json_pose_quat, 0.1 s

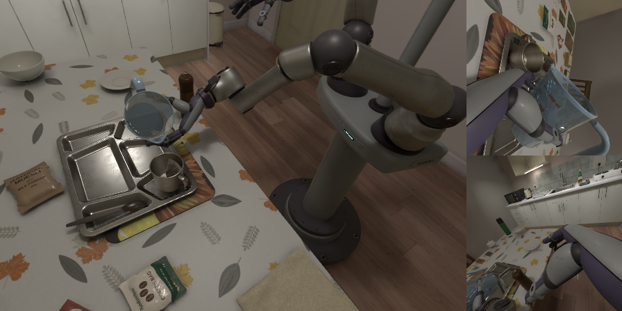R 455 -194 1076, 73 31 -61, 37 -93 -3, 106, tips 16 -12 136, 28 115 137, 5 116 138, -18 116 134. L 776 22 898, 99 -13 10, -17 -68 71, 106, tips 16 9 136, 29 -121 134, 6 -114 138, -17 -111 134. Camera 738 618 1379, -22 -64 -74, -96 26 7
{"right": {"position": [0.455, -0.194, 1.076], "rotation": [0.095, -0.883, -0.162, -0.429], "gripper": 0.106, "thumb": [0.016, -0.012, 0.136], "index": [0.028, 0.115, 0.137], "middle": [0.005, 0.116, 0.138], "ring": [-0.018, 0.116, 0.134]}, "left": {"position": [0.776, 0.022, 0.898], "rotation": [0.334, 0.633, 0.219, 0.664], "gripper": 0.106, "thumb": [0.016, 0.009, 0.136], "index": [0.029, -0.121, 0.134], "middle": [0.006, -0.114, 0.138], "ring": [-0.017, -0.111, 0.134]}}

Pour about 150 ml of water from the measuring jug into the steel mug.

{"left": {"position": [0.776, 0.024, 0.893], "rotation": [0.348, 0.623, 0.232, 0.662], "gripper": 0.095, "thumb": [0.020, -0.032, 0.138], "index": [0.027, -0.094, 0.140], "middle": [0.005, -0.096, 0.138], "ring": [-0.018, -0.107, 0.135]}}
